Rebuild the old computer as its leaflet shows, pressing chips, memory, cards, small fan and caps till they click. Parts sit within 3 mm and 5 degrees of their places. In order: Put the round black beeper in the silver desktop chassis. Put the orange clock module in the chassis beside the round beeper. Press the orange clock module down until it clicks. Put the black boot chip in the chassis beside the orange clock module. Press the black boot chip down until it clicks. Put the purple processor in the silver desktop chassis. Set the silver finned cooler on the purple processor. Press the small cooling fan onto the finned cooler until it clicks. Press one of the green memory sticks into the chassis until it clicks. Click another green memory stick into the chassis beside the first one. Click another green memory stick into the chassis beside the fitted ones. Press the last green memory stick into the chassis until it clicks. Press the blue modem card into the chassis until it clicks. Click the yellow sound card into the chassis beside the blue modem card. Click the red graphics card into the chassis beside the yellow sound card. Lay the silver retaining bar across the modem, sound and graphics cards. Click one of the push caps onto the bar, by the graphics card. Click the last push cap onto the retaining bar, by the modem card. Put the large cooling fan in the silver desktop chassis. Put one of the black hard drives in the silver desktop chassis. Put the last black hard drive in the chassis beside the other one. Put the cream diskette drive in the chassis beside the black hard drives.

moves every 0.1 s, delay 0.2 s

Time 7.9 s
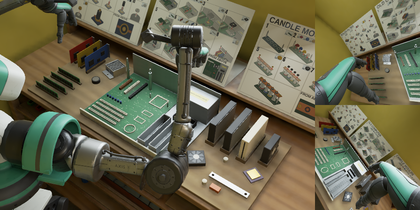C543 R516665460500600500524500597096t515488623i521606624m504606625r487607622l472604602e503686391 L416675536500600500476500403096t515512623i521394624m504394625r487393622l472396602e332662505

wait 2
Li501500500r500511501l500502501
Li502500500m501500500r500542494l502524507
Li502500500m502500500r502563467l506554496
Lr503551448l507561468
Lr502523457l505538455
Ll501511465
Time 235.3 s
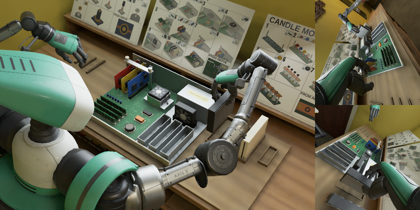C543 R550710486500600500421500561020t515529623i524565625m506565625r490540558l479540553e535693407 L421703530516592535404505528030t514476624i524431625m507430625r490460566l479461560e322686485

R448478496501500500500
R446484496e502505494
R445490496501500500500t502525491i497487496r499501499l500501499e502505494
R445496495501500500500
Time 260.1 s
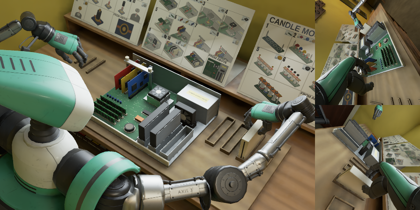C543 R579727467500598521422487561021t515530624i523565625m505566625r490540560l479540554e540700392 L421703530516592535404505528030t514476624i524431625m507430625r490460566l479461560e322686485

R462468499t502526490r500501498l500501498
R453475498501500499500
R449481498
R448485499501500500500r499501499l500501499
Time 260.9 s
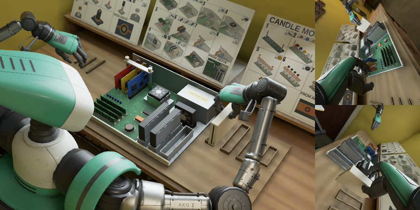C543 R552709467502597523422487561021t516530624i524565625m506565625r490541556l478541551e541704378 L421703530516592535404505528030t514476624i524431625m507430625r490460566l479461560e322686485

R447505499501500501500
R451509500
R460511500501499500500
R470511500
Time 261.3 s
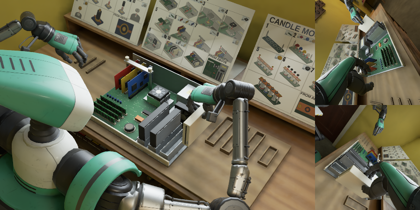C543 R528709466502597524422486561021t516530624i524565625m506565625r490543556l478542550e541706371 L421703530516592535404505528030t514476624i524431625m507430625r490460566l479461560e322686485

R480509499501500500500
R489506499
R495502500
R498500500
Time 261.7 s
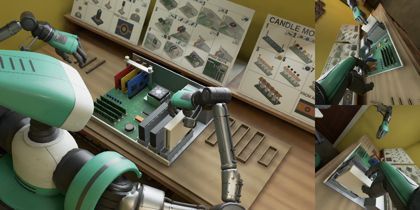C543 R514713466502597525421486560021t516530624i524565625m506565625r490543556l478542550e540709369 L421703530516592535404505528030t514476624i524431625m507430625r490460566l479461560e322686485

R499499500
hold
hold
hold
Rt501526490
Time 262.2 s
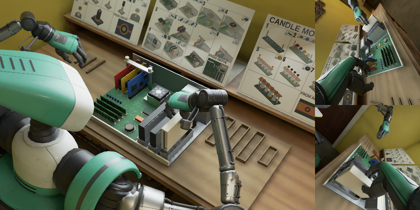C543 R513714466502597526421486560021t516530624i524565625m506565625r490543556l478542550e540709368 L421703530516592535404505528030t514476624i524431625m507430625r490460566l479461560e322686485

hold
hold
R500499499
R499500499500499498500
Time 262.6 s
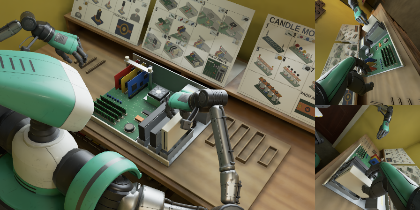C543 R513714466502597526421486560021t515530624i524565625m506565625r490543556l478542550e540709368 L421703530516592535404505528030t514476624i524431625m507430625r490460566l479461560e322686485

R499502498500499497500
R499503499
R500504499
R500504499
R499504499
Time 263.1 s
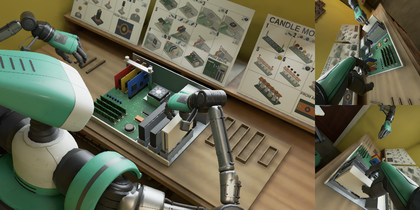C543 R513715465504597526420488559021t515530624i524565625m506565625r490543556l478542550e540709368 L421703530516592535404505528030t514476624i524431625m507430625r490460566l479461560e322686485

R498503498
R498503497
R499503498
R500504500499500501500
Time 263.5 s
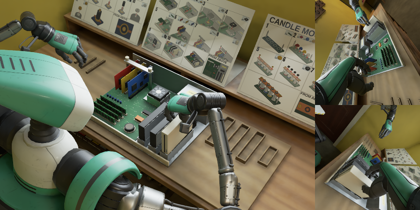C543 R513718465504597526420488559021t515530624i524565625m506565625r490543556l478542550e540710367 L421703530516592535404505528030t514476624i524431625m507430625r490460566l479461560e322686485

R501504501498500501500
R501504502498500501500
R501504502499500501500
R500505501499500501500
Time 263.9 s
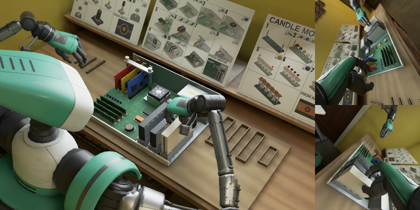C543 R513719465504597525421488560021t515530624i524565625m506565625r490543556l478542550e539710366 L421703529516592535404505528030t514476624i524431625m507430625r490460566l479461560e322686485

R500505500
R500504500e500498497
R501504500
R500504500
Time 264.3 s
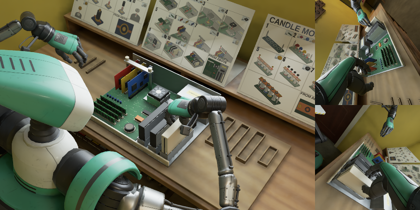C543 R513722465502597523421488560021t515530624i524565625m506565625r490543556l478542550e539711367 L421703530516592535404505528030t514476624i524431625m507430625r490460566l479461560e322686485

R500505499
R500504500499500501500
R500504500
R500505500
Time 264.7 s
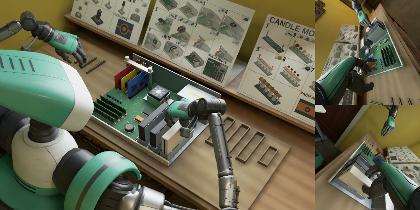C543 R513725466502597523421488560021t515530624i524565625m506565625r490543556l478542550e539711366 L421703530516592535404505528030t514476624i524431625m507430625r490460566l479461560e322686485

R500504500
hold
hold
hold
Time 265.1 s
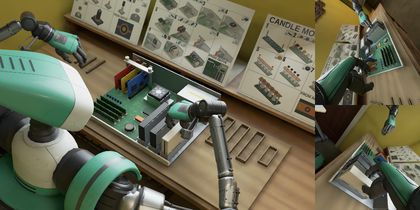C543 R513727466501598522421488560020t515530624i524565625m506565625r490543556l478542550e539712366 L421703530516592535404505528030t514476624i524431625m507430625r490460566l479461560e322686485

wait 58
R500500499t500523491i498488496m500489495
Rt500511497i499495499m500495498
R500499500t500499500i501500500m499500500
Ri500501500m500501500
R500499500t500499500i500502500m500502500
R500498500t500499500i500502500m500502500
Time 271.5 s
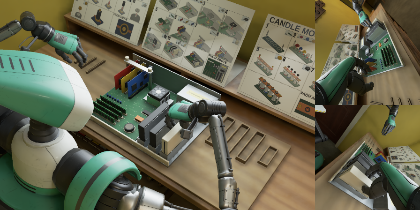C543 R513726466501598522421488560023t515528624i524566625m506566625r490543556l478542550e539712366 L421703530516592535404505528030t514476624i524431625m507430625r490460566l479461560e322686485

R500491500t500497500i500504500m500504500
R501482499500501500500t500496500m500504500
R505473494500503500500t500496500i500501500r500499501l500499501
R511468487500505500500m500501500r500499502l501497503
R520469478500509500500m500499500r500498506l500499504
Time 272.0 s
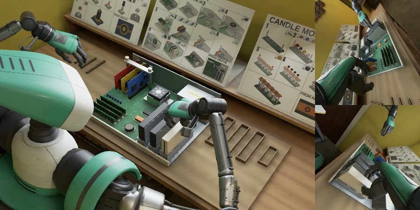C543 R513723465501598522421488560030t515525624i524570625m506570625r490543556l478542550e539711367 L421703530516592535404505528030t514476624i524431625m507430625r490460566l479461560e322686485

R528473472500512500500i500501500m500499500r500499504l500499503
R532479467500513500500r500497504l500500506
R532482466500514500500r500498504
R533485466500514500500
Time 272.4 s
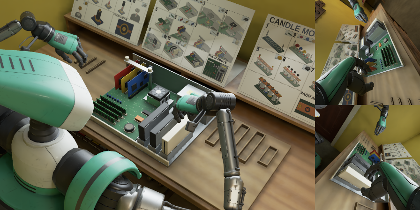C543 R519712460504598522427488567033t515523624i524570625m506571625r490541560l478540554e539705359 L421703530516592535404506528030t514476624i524431625m507430625r490460566l479461560e322686485

R532487466499514500500
R529491470499512500500r500501501l501500501
R524494475499511500500r500501501
R518498482500508500500r500501501e483474477
